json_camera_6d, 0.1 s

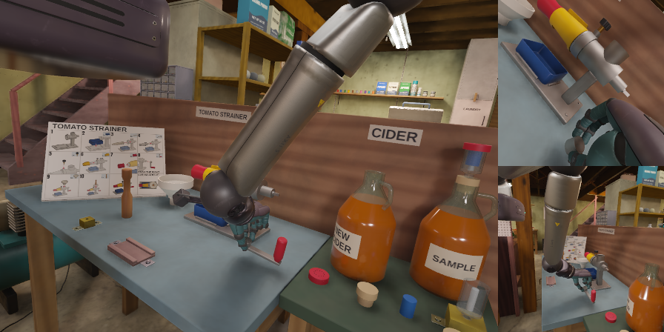R -6 172 621, 8 88 46, 27 -47 84, 16, tips 15 30 124, 23 62 125, 5 61 125, -10 42 57, -22 41 51. Camera 1110, 9 -97 -21
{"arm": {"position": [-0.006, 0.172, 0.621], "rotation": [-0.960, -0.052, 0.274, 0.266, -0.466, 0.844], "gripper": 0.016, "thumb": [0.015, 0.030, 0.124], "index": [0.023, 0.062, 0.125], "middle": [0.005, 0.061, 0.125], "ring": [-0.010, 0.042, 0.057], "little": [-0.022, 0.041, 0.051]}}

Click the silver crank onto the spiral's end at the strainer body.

{"arm": {"position": [0.011, 0.153, 0.626], "rotation": [-0.934, -0.263, 0.241, 0.344, -0.484, 0.805], "gripper": 0.001, "thumb": [0.018, 0.060, 0.112], "index": [0.021, 0.047, 0.120], "middle": [0.006, 0.048, 0.119], "ring": [-0.010, 0.043, 0.056], "little": [-0.021, 0.041, 0.051]}}
